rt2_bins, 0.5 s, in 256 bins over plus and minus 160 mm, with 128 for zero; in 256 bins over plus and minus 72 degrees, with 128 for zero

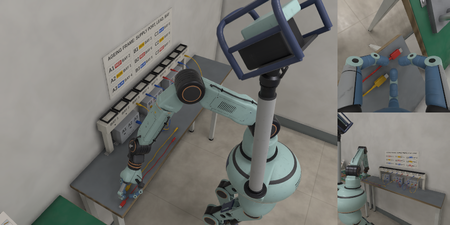R 392 443 33, 2 53 -85, 87 41 27, 22, tips 0 -19 133, 16 9 133, -16 9 133. Base. Camera -101 924 1178, 36 -63 -69, -87 -49 0

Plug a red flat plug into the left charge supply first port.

0 129 137 107 128 128 128 233 128 132 128 124 126 128 131 126 128 128 128 128
